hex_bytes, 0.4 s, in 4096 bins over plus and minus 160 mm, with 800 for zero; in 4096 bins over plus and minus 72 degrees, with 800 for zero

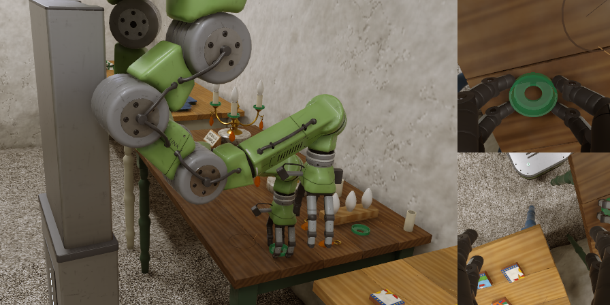R 213 498 918, 0 100 0, -8 0 100, 126, tips 18 -74 147, 18 74 147, -18 74 147, -18 -74 147. L 183 707 1152, 0 100 0, -17 0 99, 42, tips 19 29 147, 18 -29 147, -18 -31 147, -18 30 147. Base. Camera 722, 2 34 94, 100 -5 0

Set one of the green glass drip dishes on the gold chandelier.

800800800800800800000800800800800800800800800800800800800800800800800800800CF58007A37E380089E7CF8008A17CF8007607C7800800800
